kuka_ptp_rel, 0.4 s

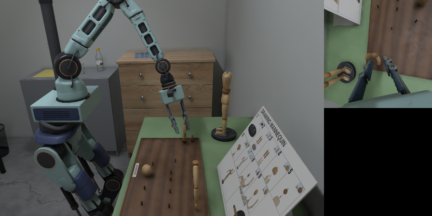R joints -26 37 -26 120 3 11 76, 518 -32 95, 27 -22 -94, -92 -34 -19, 38. Torso joints 384. Base. Camera 531 -1087 630, -8 92 -38, 100 7 -4

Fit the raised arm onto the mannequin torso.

PTP_REL {A1 1.62, A2 1.96, A3 1.24, A4 -0.99, A5 0.35, A6 -1.13, A7 -0.44}
